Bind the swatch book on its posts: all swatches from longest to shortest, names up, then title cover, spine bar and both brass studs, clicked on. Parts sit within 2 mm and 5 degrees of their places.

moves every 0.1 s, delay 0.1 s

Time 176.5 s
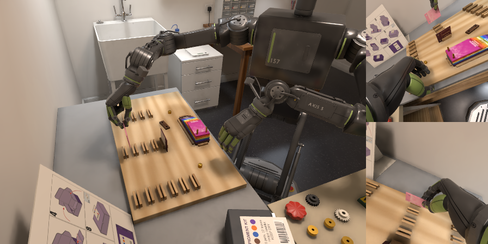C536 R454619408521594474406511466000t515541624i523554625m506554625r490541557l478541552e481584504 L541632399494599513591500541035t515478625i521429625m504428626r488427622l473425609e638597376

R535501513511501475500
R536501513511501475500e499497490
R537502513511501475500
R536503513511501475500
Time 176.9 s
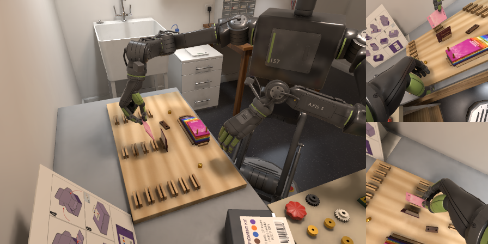C536 R470619414553584488417549472000t515541624i523554625m506554625r490543556l478542551e481583501 L541632399494599513591500541035t515478625i521429625m504428626r488427622l473425609e638597376

R537503513511501474500
R536504513511501474500
R536504513511501475500
R537505513511502475500
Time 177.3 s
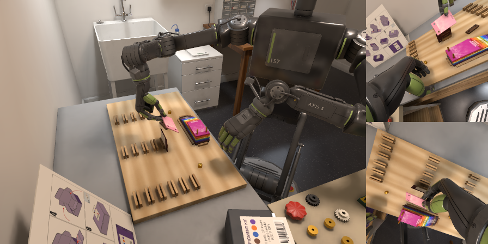C536 R486620420580560498441579484000t515541624i523554625m506554625r490543556l478542551e482586499 L541632399494599513591500541035t515478625i521429625m504428626r488427622l473425609e638597376

R537506513511502475500
R534510512510501477500
R531516511509501479500
R525517509507501483500
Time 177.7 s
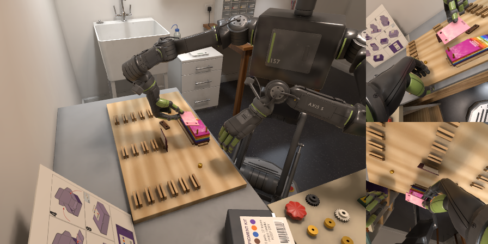C536 R501623426596528504472596498000t515541624i523554625m506554625r490543556l478542551e483592499 L541632399494599513591500541035t515478625i521429625m504428626r488427622l473425609e638597376

R517514506505500488500
R510508504503500494500
Rm500493497
hold
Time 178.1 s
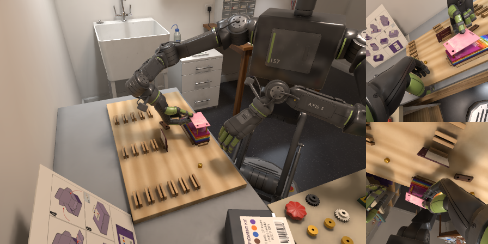C536 R507628428599513504487599504000t515541624i523554625m506554625r490543556l478542551e484595499 L541632399494599513591500541035t515478625i521429625m504428626r488427622l473425609e638597376

R501499500500500500500
hold
hold
hold
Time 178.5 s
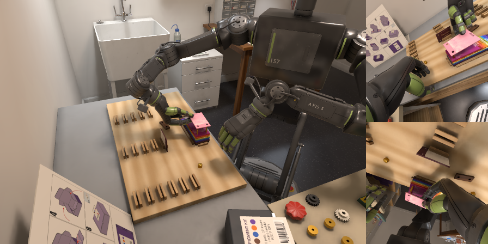C536 R507628428599513504487599505000t515541624i524554625m507554626r490543556l478542551e484595499 L541632399494599513591500541035t515478625i521429625m504428626r488427622l473425609e638597376

R501500500502500501500
R501503500504500501500
R501505500504500501500
R501506500503500501500
R501504500504500502500
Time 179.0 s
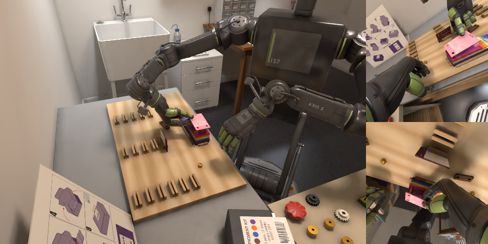C536 R507630428599514505486599509000t515541624i524554625m507554626r490543556l478542551e485596497 L541632399494599513591500541035t515478625i521429625m504428626r488427622l473425609e638597376

R502501500507500504500
R502498499508499505500e499495490
R502497499507499504500
R501497499505500503500
